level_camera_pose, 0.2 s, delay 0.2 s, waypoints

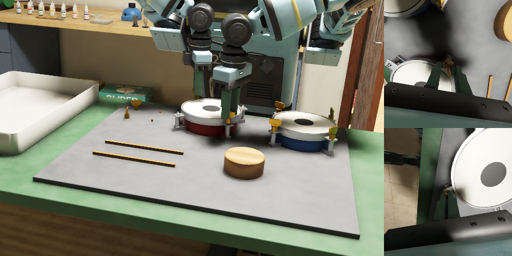R 35 402 1303, 0 100 0, 21 0 -98, 3. L 115 400 1122, 0 100 0, -58 1 -81, 27. Base. Camera 489, 2 37 93, 100 -5 0
R509601576500600500521500402003 L529600530500600500442501419027 B500500500

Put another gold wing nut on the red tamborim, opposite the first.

R509600576500600500521500402043 L529600530500600500442500419000
